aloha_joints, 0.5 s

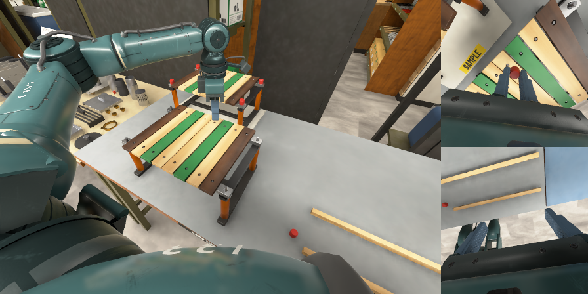R joints -10 99 27 121 -73 99 -144, 329 -378 260, 0 0 -100, 0 -100 0, 110. L joints 98 52 -91 93 95 -94 -17, 493 282 202, 0 0 -100, -84 -54 0, 19. Torso joints 384. Base. Head 30 45. Camera 100 40 514, 62 35 -70, 49 -87 0
[1.704, 0.913, -1.596, 1.621, 1.660, -1.646, -0.295, 0.17, -0.178, 1.730, 0.475, 2.114, -1.282, 1.736, -2.521, 1.00, 0.384, 0.000, 0.000, 0.000, 0.516, 0.780]

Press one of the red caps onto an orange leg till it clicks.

[1.691, 0.714, -1.591, 1.607, 1.668, -1.621, -0.466, 0.00, -0.178, 1.729, 0.474, 2.115, -1.282, 1.736, -2.521, 1.00, 0.384, 0.000, 0.000, 0.000, 0.516, 0.780]
